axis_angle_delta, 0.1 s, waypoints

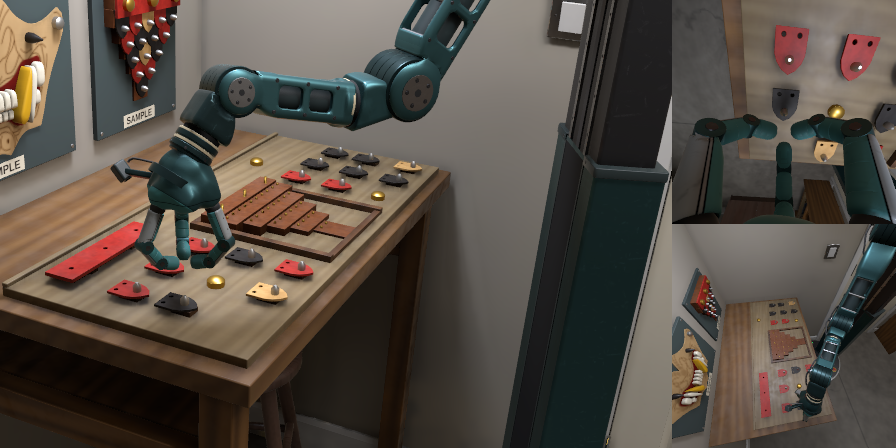R 506 265 86, 0 0 -100, -73 -69 0, 19, tips 0 -18 137, 15 9 136, -15 9 136. Base. Camera 329 1295 601, -2 -92 -39, -100 -1 7

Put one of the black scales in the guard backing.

position: -0.1 -0.1 -3.2; rotation: 0.00 0.00 -1.00 1.0; gripper: 1.9; thumb: 0.0 0.0 0.0; index: 0.0 0.0 -0.1; middle: 0.0 0.0 -0.1
base: 0.0 0.0 0.1
